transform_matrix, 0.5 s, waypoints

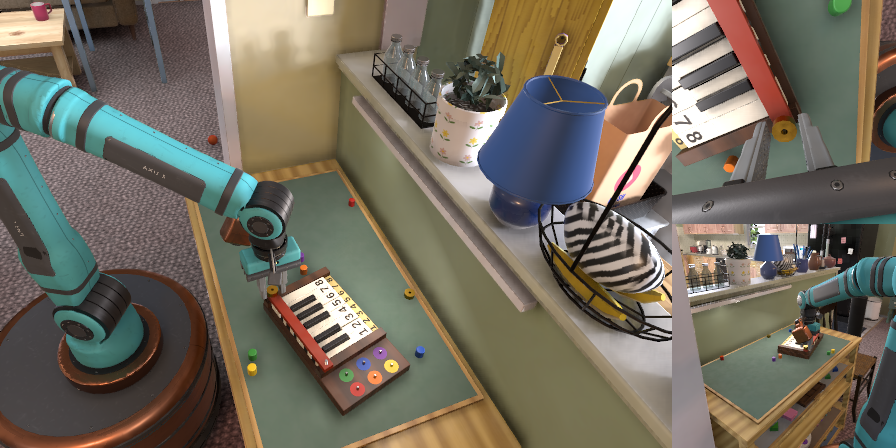R 523 65 77, 0 0 -100, -73 -68 0, 31. Camera 805 -502 863, -19 70 -68, 95 31 5
matrix: 0.684 -0.730 0.001 0.523 -0.730 -0.684 0.001 0.065 0.000 -0.001 -1.000 0.077; gripper: 0.031

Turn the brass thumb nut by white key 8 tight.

matrix: 0.997 -0.079 0.000 0.523 -0.079 -0.997 0.003 0.065 -0.001 -0.003 -1.000 0.076
